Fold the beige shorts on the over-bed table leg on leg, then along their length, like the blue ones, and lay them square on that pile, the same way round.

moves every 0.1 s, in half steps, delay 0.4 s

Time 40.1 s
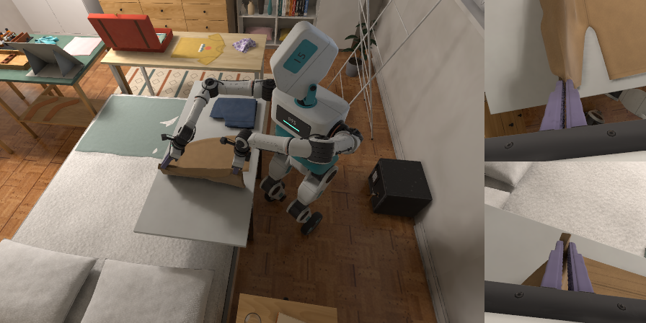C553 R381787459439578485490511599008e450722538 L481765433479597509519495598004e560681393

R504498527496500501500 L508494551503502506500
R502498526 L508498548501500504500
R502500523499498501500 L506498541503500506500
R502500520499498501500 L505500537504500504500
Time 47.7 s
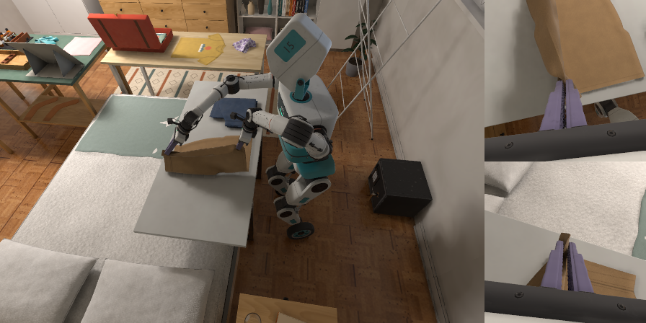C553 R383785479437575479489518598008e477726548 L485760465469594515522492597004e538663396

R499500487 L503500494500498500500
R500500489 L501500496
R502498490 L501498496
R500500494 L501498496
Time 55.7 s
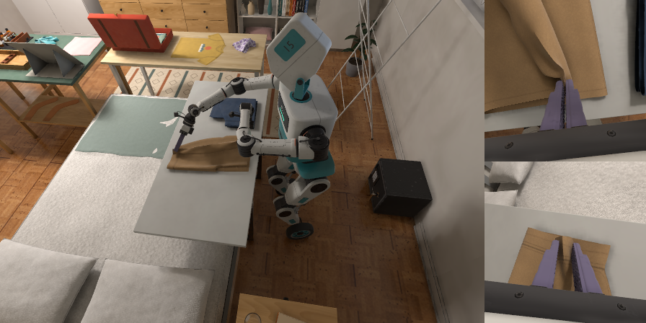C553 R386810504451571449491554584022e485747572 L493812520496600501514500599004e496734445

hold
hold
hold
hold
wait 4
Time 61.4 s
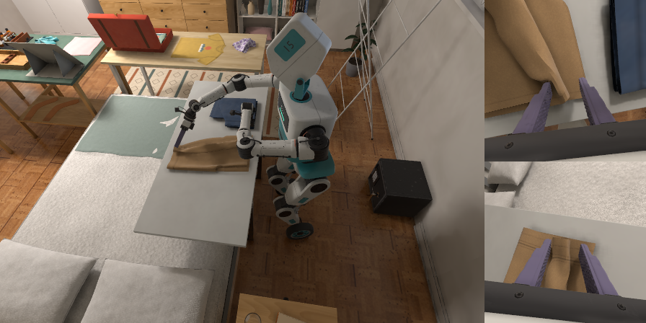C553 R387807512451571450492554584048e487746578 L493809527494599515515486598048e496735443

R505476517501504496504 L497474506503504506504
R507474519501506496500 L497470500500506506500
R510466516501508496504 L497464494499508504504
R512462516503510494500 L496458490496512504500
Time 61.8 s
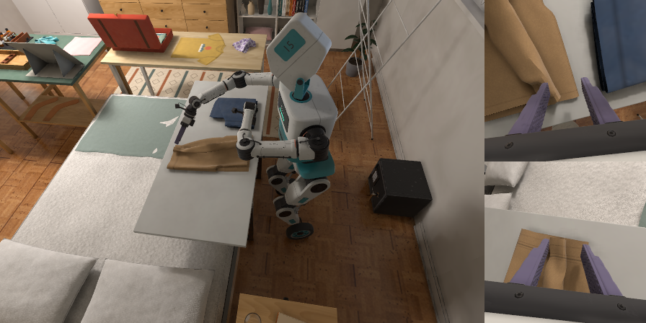C553 R388803516451573452495552585055e488743581 L493805531489597524518478596055e495734440

R512458516502514493504 L495456486494516506504
R514458517500516492500 L492456483494516506500
R517462514500514492503 L490458481494518506503
R520466514500516492500 L492464483494518506500
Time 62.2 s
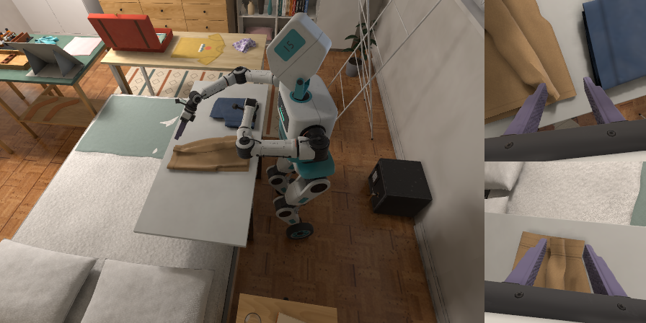C553 R390797520450575456501551586063e489739586 L492797531487596524524479595063e495730439

R515478510500512494500 L495476486496514504500
R506490506
hold
R499500499499500499500 L499500501
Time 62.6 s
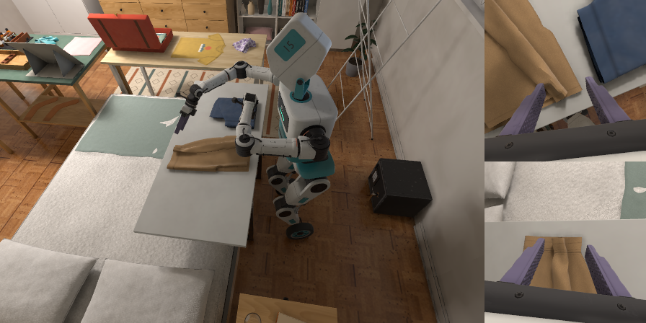C553 R393788524450578462514551585070e490733590 L491788527485596522537485592070e494724437

hold
L500500500499500501500
hold
hold
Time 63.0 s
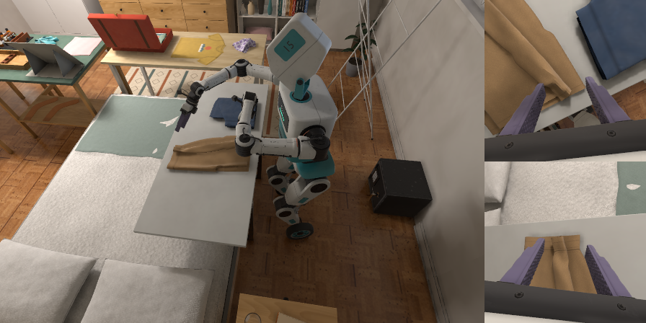C553 R395786525450579464518550584070e490731592 L490786525485596522541486590070e494722436

R506500500501504496500 L498494480499506499500
R510500499502506493504 L496490459496512499503
R513500496502508493500 L497488450493514498500
R514502497502508490507 L497488450493514498500
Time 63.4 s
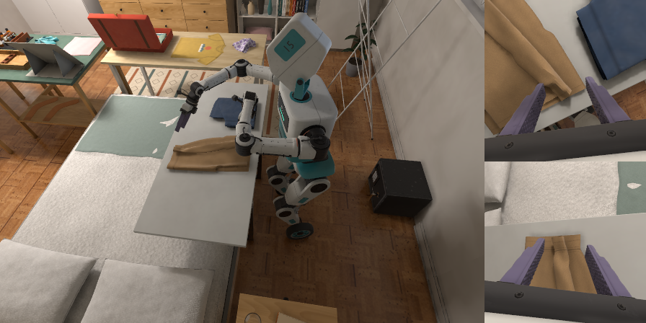C553 R395786525450579464519551584070e490731591 L490786526484597521542487590070e494721437

R514500497502510490500 L497486448493514498500
R514498497502510490500e493482493 L494486445493514498500
R517500495502510490500e493484490 L494486445493516498500e506484458
R517500495503512489506 L494486445493516498503e506484458
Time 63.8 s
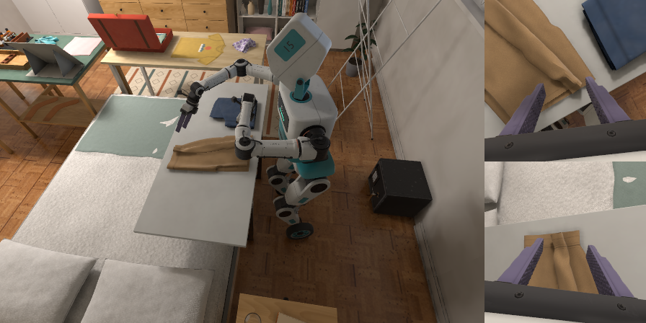C553 R397786524453582467525549584077e490730591 L489783517487597519549490587073e494720430

R520500492503512489500 L495488443493516498500
R520500492503512489503 L494490442493516498500
R520500492503512489500 L491488442493518498500
R521500490503514489503 L493488443493518498500
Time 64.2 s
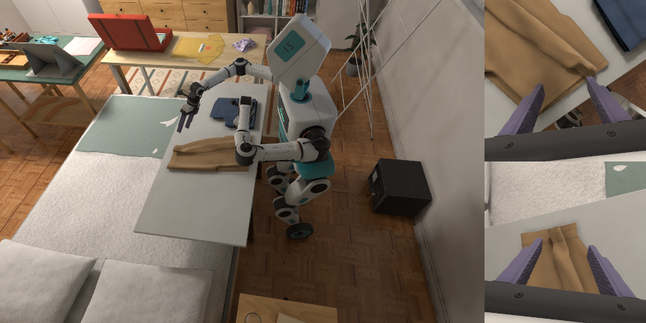C553 R400786523457586471536545582083e489727589 L488780505489598516559494581076e495718421

R523502489503516489500 L493490443493516498500
R523500489503516489504 L493492443493516498504
R524500488506514489500 L491494445493518498500
R526500486506516489504 L491496448494518497505
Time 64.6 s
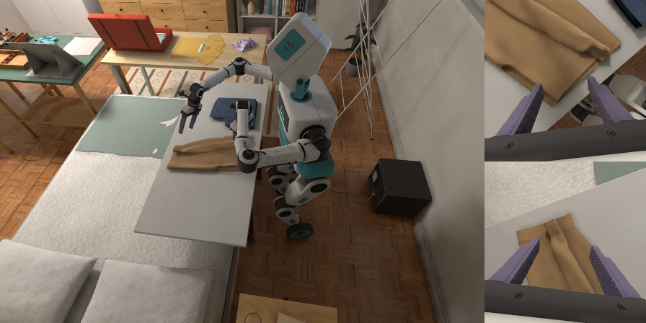C553 R405786521462590477547540579089e487725587 L487778492492599512569497572076e497716410

R526500486504518490500 L491498448496518499500
R526500486504516490503 L490500449496518499500
R526500486506516489500 L488500450496516499500
R529500486506518489504 L487500452496516499500
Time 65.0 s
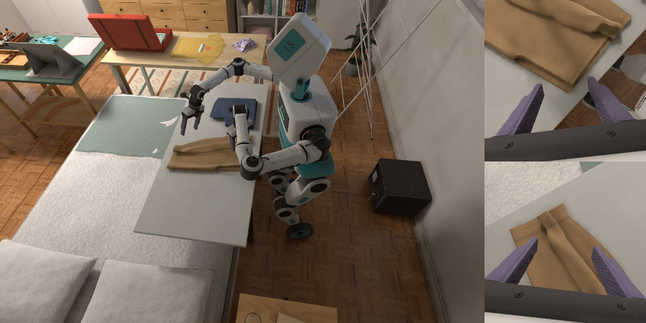C553 R410786519467593485559533573097e485723583 L485776480495600508578499562076e500716401

R530502485507518490500 L488500453496516499500
R529506484507518490504 L487500455496516499504
R529510481506518492500 L484500454496516499500
R529512481507518493504 L482500456496516499505
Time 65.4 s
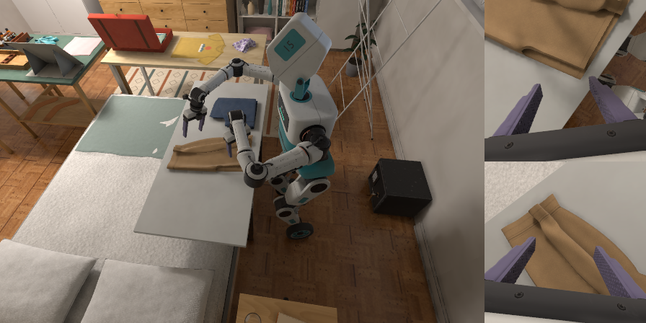C553 R416786516473596493571525565104e484721578 L482776468497600506586500551081e504717393

R530514479507518493500 L482500459497514500500
R530516476507518493503 L482500462497514500506
R530518476509518492500 L482500464497514500500
R530520476509518494504 L482500464497514500500
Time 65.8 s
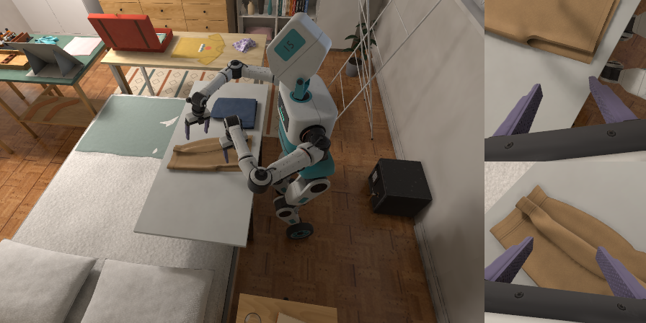C553 R423787512479598501581517556112e482720573 L479776458499600504592500540081e508717387

R530520476509518494500 L481500466497514500500
R529520475509518494503 L481500469499512499500
R527522474507516496500 L482500473499512499500
R529522475507516496503 L483500474497512500503
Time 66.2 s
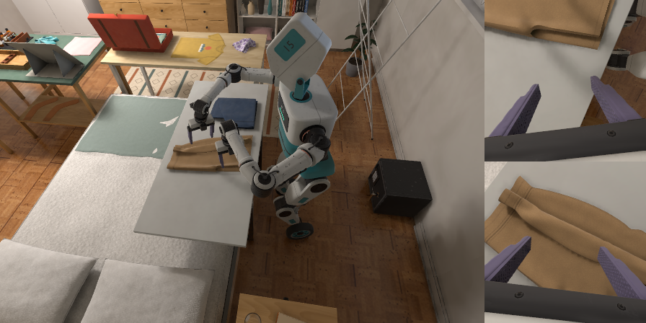C553 R429791507485598509589509544119e480720565 L475776449499600502596500529087e511718383

R527520476509516497500 L482500476497510500500
R527520476509514497500 L482500476499510501500
R526518478507514499500 L483500477500508500500
R523516481507512499500 L486500483500508500500
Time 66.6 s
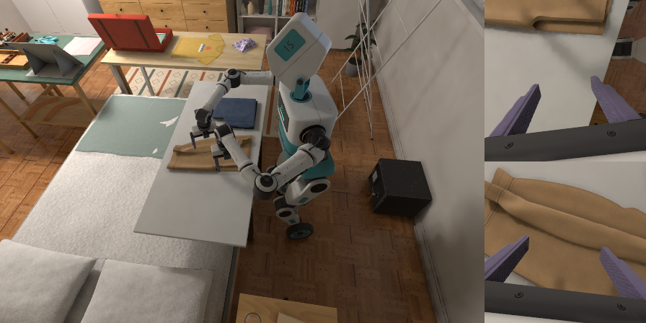C553 R436796501490598517595504532125e478722556 L471776443500600501598500519087e512718380

R512510489504508499500 L492500491
hold
hold
hold
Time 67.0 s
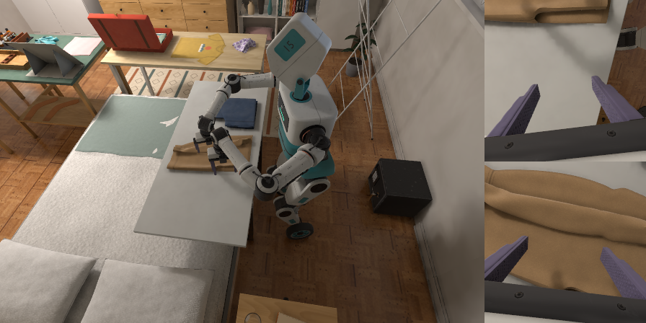C553 R442800496494597524598501521125e478725548 L467776438500600500599500512090e513719379

hold
R500518500
R500538500
R500542500
R500534500
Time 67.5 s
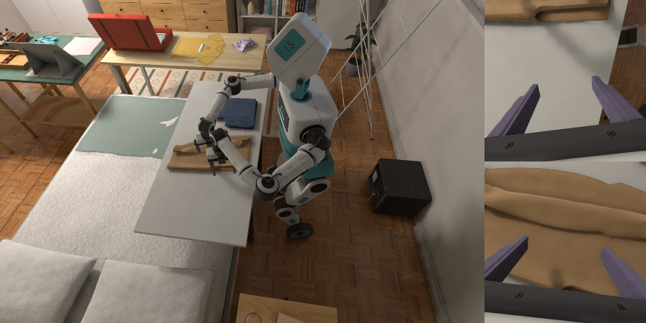C553 R443801495495597525598500519125e478726545 L467776437500600500599500511090e514719379

R500530503
R499526504
R499520504
R500514506
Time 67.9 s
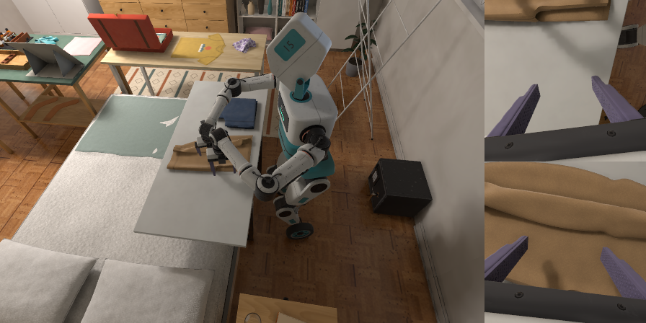C553 R442807495495597526598500519125e479729544 L467776437500600500599500511090e514719379

R498510510
R497508514
R495504515
R495502518
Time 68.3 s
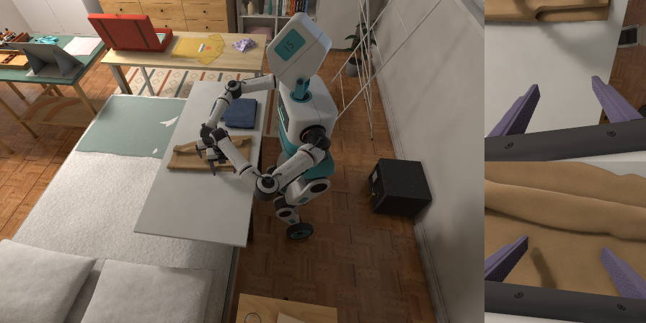C553 R442813496495597526598500519125e479732544 L467776437500600500599500511090e514719379

R497500520
R497500520
R495500521
R495500521
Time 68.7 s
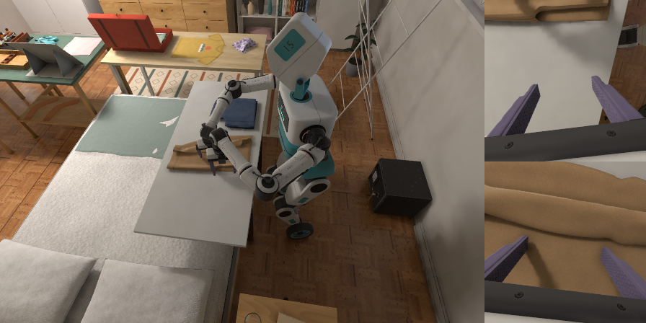C553 R442815499495597525598500519125e479733547 L467776437500600500599500511090e514719379

R495500521
R495500524
R495500524
R495498527
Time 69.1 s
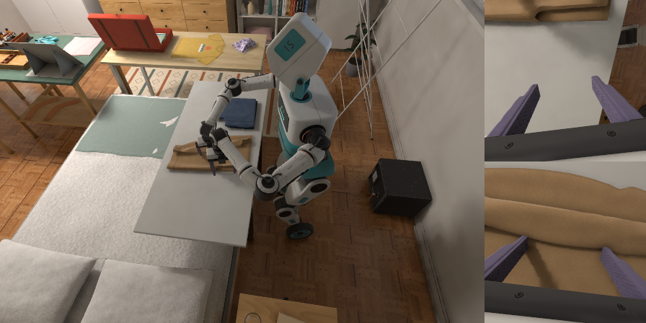C553 R441815503495597525598500519125e479732551 L467776437500600500599500511090e514719379

R495498527
R494500525
R497500517
hold
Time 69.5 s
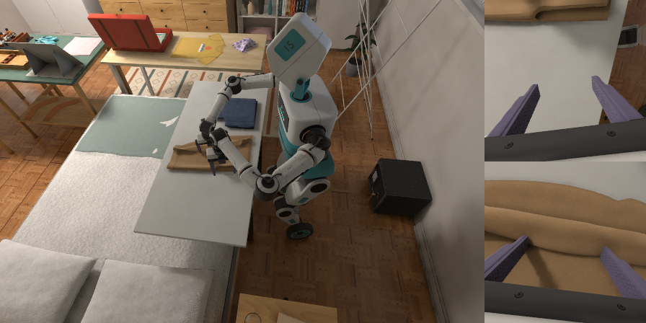C553 R440815508495597525598500519125e479732555 L467776437500600500599500511090e514719379

R500500500
R500500497500500500503
hold
R500500500
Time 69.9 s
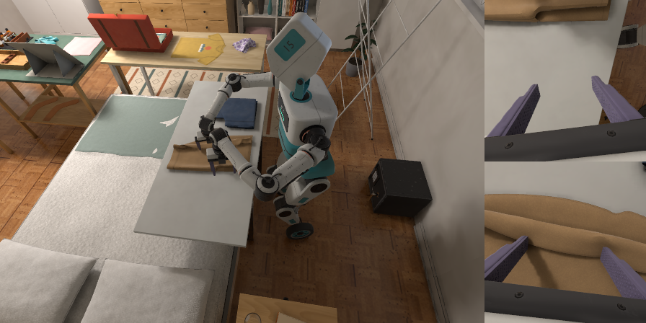C553 R439814514495597525598500519125e479731559 L467776437500600500599500511090e514719379

hold
hold
R498500510
R497500520
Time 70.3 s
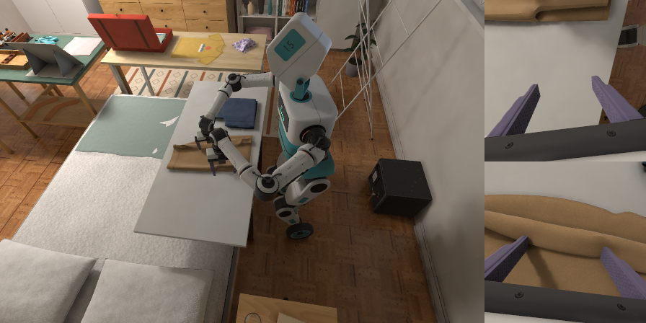C553 R439814513495597525598500519125e479731559 L467776437500600500599500511090e514719379

R495500524
R495500524
R495500524
R495500524
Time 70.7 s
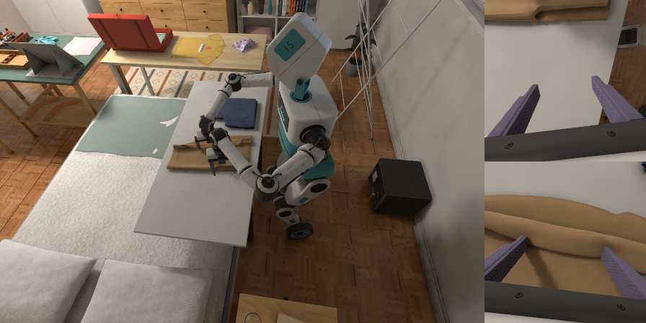C553 R439814514495597525598500519128e479731560 L467776437500600500599500511090e514719379

R495500524
R495498524
R494498525
R494500525
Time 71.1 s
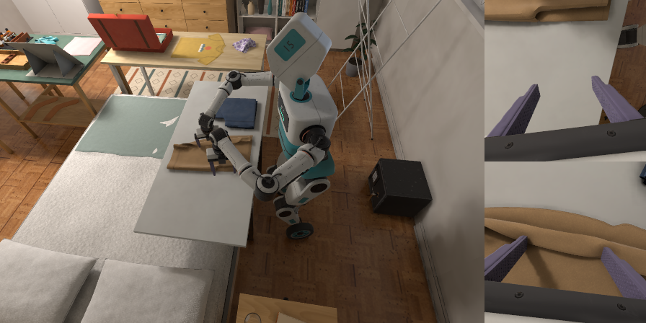C553 R438814520495597525598500519128e480731564 L467776437500600500599500511090e514719379

R495500527
R495498527
R494498528
R495498527
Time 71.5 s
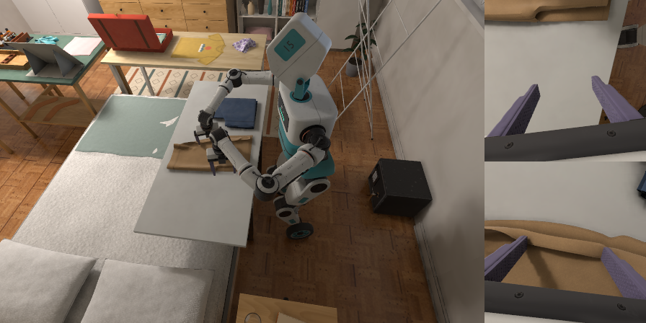C553 R437814525495597525598500519128e481731568 L467776437500600500599500511090e514719379

R494496525
R494494525
R494490525499500499500
R495484524496502499500
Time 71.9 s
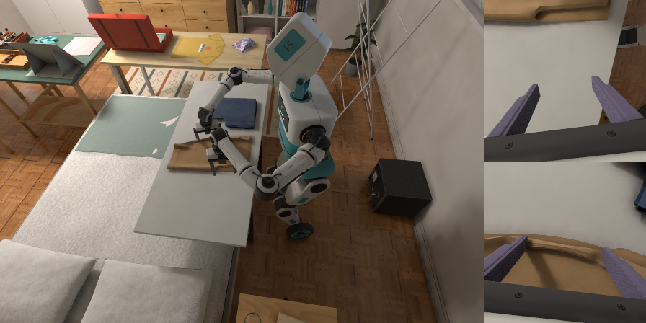C553 R436814531495597525598500519128e482730573 L467776437500600500599500511090e514719379

R495480524493502501500
R495476521492502500500
R498472516490504498500
R498470510490506498500 L499500499
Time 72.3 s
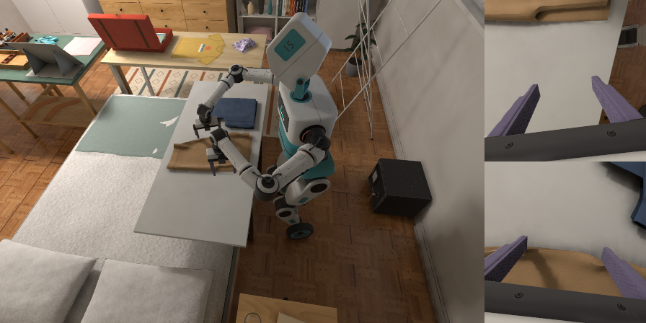C553 R434812537495597525598500519128e483729577 L467776437500600500599500511090e514719379

R503470503490506498500
R506466500492508500500
R510464499492508500500
R513462499493508498500
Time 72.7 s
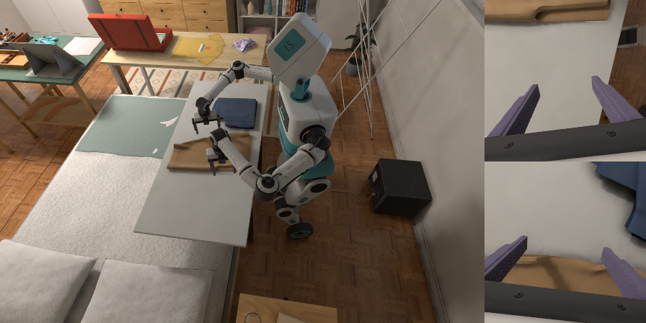C553 R434807541496598519599501517128e486727584 L467776437500600500599500511090e514719379

R516460499492510497500e510478516 Le500500500
R517456497490512498500
R521454496492514500500
R523454495493514498500
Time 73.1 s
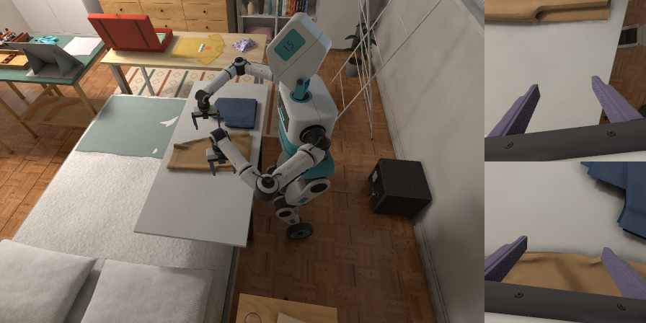C553 R435799542497599512599502511128e488724588 L466776437500600500599500511090e514719379

R524452493492514497500
R524454493492512497500
R514470497496508499500
R506492500
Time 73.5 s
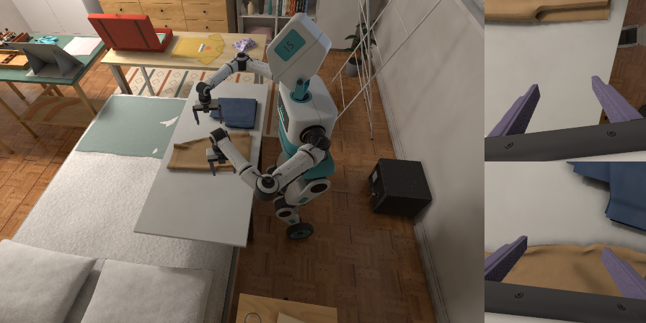C553 R439790541498600505600502502128e491720593 L466776437500600500599500511090e514719379

hold
hold
R501504496499500499500 L496506510500502500500
R502508493497500500497 L490510521501504499503
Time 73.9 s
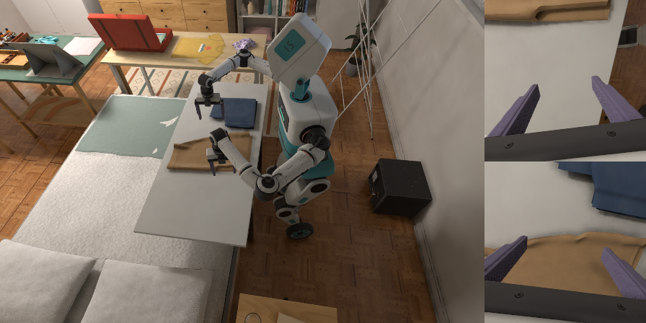C553 R443781540500600500600500493128e493717596 L466776437500600500599500511090e514719379

R503512492 L487516527503504500500
R504516490496500501494 L485518531503504500504
R504518487494502500500 L482520536506504500500
R504518487494502500492 L479524542506506500500
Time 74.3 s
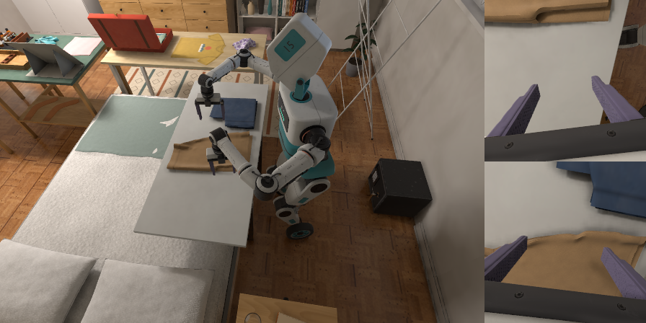C553 R444781539500600499600500493128e493717596 L466776438500600500600500510090e513719380

R506520486494500500500 L477526545504506501500
R506522486494500500496 L475526549504506501504
R505522485494502500500 L475528552506506500500
R506522483494502500500 L475530552507506502500
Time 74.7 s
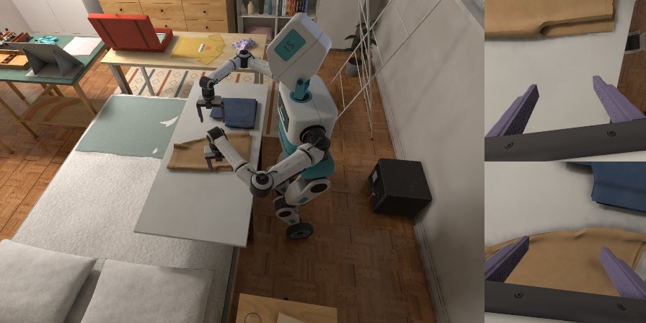C553 R444785537500600496600500492120e494719596 L462781446501600504600499506094e509721384

R507524482494502500500 L474530550507508502500
R507524485493502501495 L474528553507508502503
R507524485493500501500 L475528552507506502500
R507522485494500500497 L475528549507506502500
